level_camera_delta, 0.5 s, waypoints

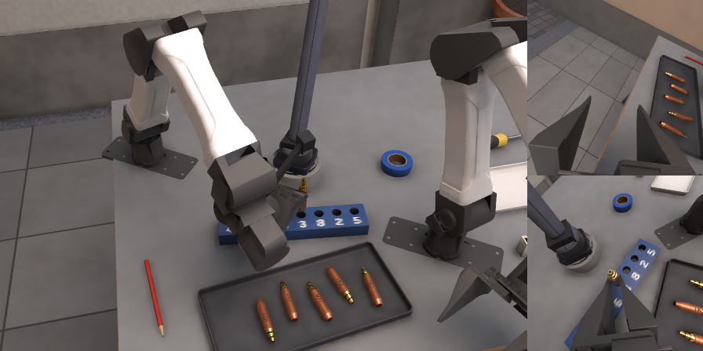R 56 658 661, 45 72 54, 76 1 -65, 14. L 256 632 373, -66 64 -40, -54 -3 84, 75. Camera 741, -1 68 73, 100 1 0

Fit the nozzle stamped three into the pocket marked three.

R501503500500500499498
